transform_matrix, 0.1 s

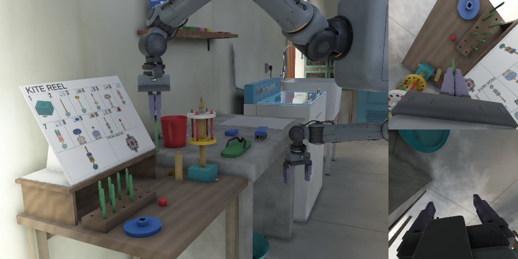R 389 52 598, 0 0 -100, 0 -100 0, 94. L 183 703 967, 0 1 -100, 27 96 1, 7. Base. Camera -897 925 1147, 93 -30 -21, -31 -95 -3
right matrix: 1.000 0.000 0.001 0.389 0.000 -1.000 -0.001 0.052 0.001 0.001 -1.000 0.598; gripper: 0.094
left matrix: -0.963 0.270 0.001 0.183 0.270 0.963 0.008 0.703 0.001 0.008 -1.000 0.967; gripper: 0.007
base: 0.000 0.000 0.000

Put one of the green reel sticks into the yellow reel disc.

right matrix: 1.000 0.000 0.001 0.389 0.000 -1.000 -0.001 0.051 0.001 0.001 -1.000 0.599
left matrix: -0.963 0.270 0.001 0.208 0.270 0.963 0.001 0.672 -0.001 0.001 -1.000 0.999; gripper: 0.000
